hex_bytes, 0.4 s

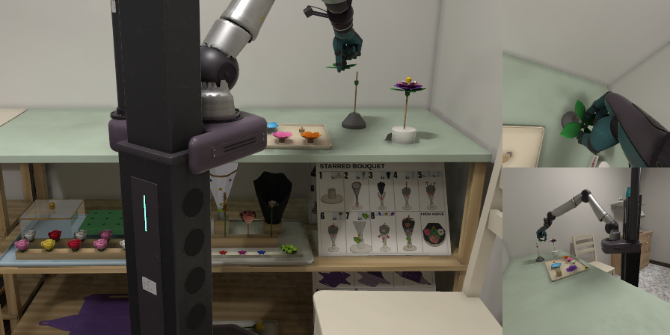R 286 256 1782, -1 100 0, 47 1 88, 11, tips 15 28 124, 16 65 125, 6 43 71, -10 41 63, -21 40 57. Base. Camera 1243, 0 31 95, 100 -1 0

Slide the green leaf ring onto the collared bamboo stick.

5AAAC283F7F27F1980EF08018397F58017C27F58057FD7EC8008008007FC7F3802800800800
